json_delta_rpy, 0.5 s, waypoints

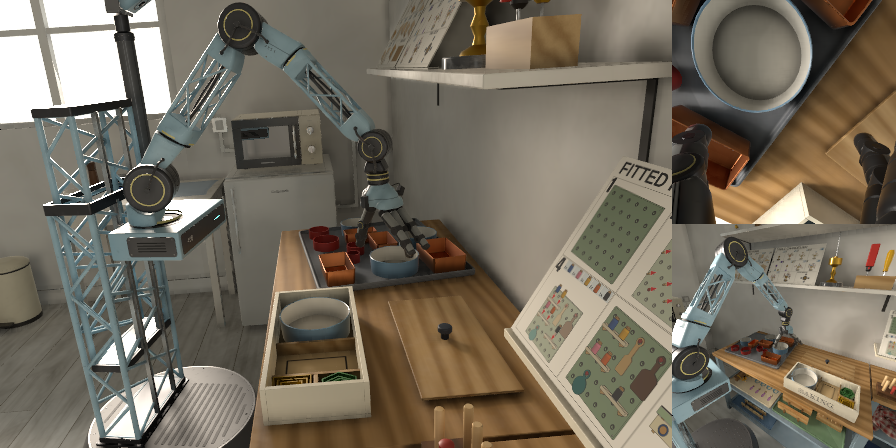R 709 4 117, 5 -5 -100, 77 -64 7, 152, tips 0 -93 176, 30 123 159, 0 90 178, -30 125 157. Camera 789 -1322 604, -15 94 -30, 99 14 -6

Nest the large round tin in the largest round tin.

{"arm": {"position": {"x": 18.9, "y": 86.5, "z": -16.2}, "rotation": {"roll": 1.9, "pitch": 2.1, "yaw": 5.3}, "index": {"index_x": 0.0, "index_y": 2.4, "index_z": -2.4}, "middle": {"middle_x": 0.0, "middle_y": -0.1, "middle_z": 0.6}, "ring": {"ring_x": 0.0, "ring_y": 0.0, "ring_z": -0.1}}}
